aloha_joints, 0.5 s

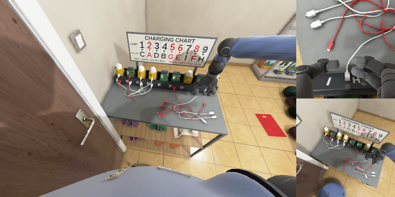R joints 105 56 -120 112 -70 1 68, 682 -379 76, 1 1 -100, 24 97 1, 28, tips 0 -26 159, 15 24 160, -15 25 160. Torso joints 699. Base. Camera 131 -5 708, 62 2 -79, 3 -100 -1
[1.833, 0.972, -2.088, 1.958, -1.226, 0.018, 1.193, 0.19, 0.000, -0.026, 0.159, 0.015, 0.024, 0.160, -0.015, 0.025, 0.160, 0.699, 0.000, 0.000, 0.000]

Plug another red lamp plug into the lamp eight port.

[1.769, 1.061, -2.096, 2.015, -1.208, -0.067, 1.494, 0.18, 0.000, -0.026, 0.159, 0.015, 0.024, 0.159, -0.015, 0.025, 0.160, 0.698, 0.000, 0.000, 0.000]
